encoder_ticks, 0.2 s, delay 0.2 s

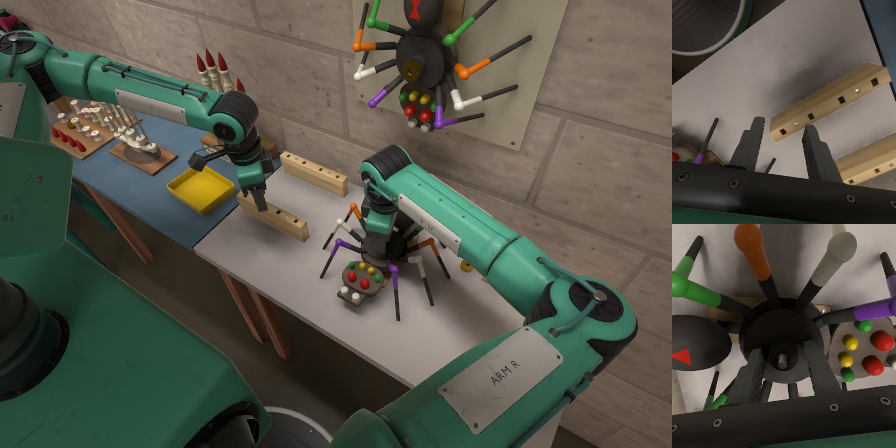R joints 78 25 -87 97 -102 86 -33, 582 -52 92, 3 4 -100, -97 -25 -4, 42. L joints 107 47 -112 121 95 -77 28, 492 200 170, 1 0 -100, 68 73 1, 40. Torso joints 586. Base. Camera 103 -323 801, 50 41 -76, 56 -82 -8
2940,2337,1056,3148,889,3030,1669,42,3268,2588,779,3420,3125,1177,2364,40,586,0,0,2048

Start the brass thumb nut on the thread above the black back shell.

2947,2337,1060,3149,896,3039,1670,42,3268,2588,779,3421,3125,1177,2364,40,586,0,0,2048
